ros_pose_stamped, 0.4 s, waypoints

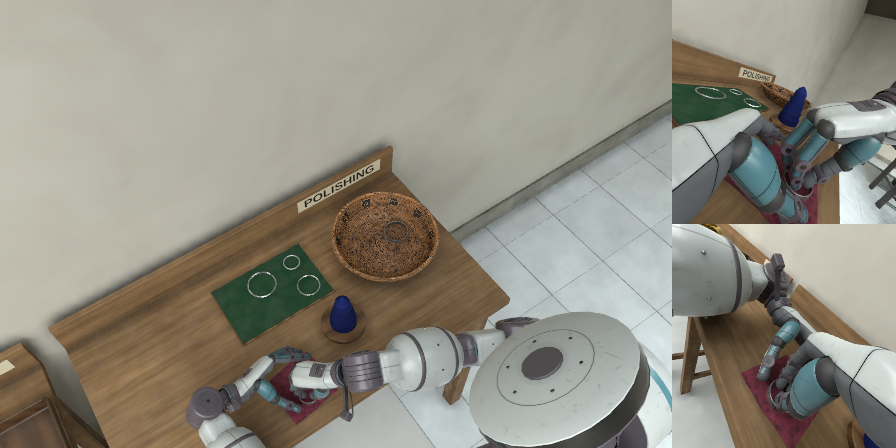R 535 147 26, 9 6 -99, 86 50 11, 5, tips 21 46 153, 30 71 155, 6 70 154. L 573 152 21, -58 -61 -53, -67 73 -11, 114, tips 24 4 153, 30 -130 154, 5 -132 155. Base. Camera -5 421 1619, 46 -34 -82, -63 -78 -4
right_pose: {position: {x: 0.5352, y: 0.1474, z: 0.0260}, orientation: {x: 0.496, y: 0.867, z: 0.049, w: 0.027}}
right_gripper: {position: 0.0046}
right_thumb: {thumb_x: 0.0210, thumb_y: 0.0457, thumb_z: 0.1528}
right_index: {index_x: 0.0300, index_y: 0.0709, index_z: 0.1546}
right_middle: {middle_x: 0.0062, middle_y: 0.0705, middle_z: 0.1541}
left_pose: {position: {x: 0.5725, y: 0.1518, z: 0.0207}, orientation: {x: 0.292, y: -0.826, z: 0.217, w: 0.431}}
left_gripper: {position: 0.1144}
left_thumb: {thumb_x: 0.0243, thumb_y: 0.0042, thumb_z: 0.1534}
left_index: {index_x: 0.0299, index_y: -0.1296, index_z: 0.1536}
left_middle: {middle_x: 0.0055, middle_y: -0.1316, middle_z: 0.1551}
base: {forward: 0.0000, left: 0.0000, turn_left: 0.000}

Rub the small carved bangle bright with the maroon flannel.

right_pose: {position: {x: 0.5447, y: 0.1372, z: 0.0224}, orientation: {x: 0.496, y: 0.867, z: 0.047, w: 0.023}}
right_gripper: {position: 0.0547}
right_thumb: {thumb_x: 0.0270, thumb_y: 0.0126, thumb_z: 0.1558}
right_index: {index_x: 0.0309, index_y: 0.0834, index_z: 0.1575}
right_middle: {middle_x: 0.0030, middle_y: 0.0934, middle_z: 0.1602}
left_pose: {position: {x: 0.5738, y: 0.1499, z: 0.0144}, orientation: {x: 0.295, y: -0.826, z: 0.212, w: 0.432}}
left_thumb: {thumb_x: 0.0183, thumb_y: 0.0040, thumb_z: 0.1532}
left_index: {index_x: 0.0299, index_y: -0.1295, index_z: 0.1536}
left_middle: {middle_x: 0.0020, middle_y: -0.1283, middle_z: 0.1549}
base: {forward: -0.0002, left: 0.0006, turn_left: 0.000}
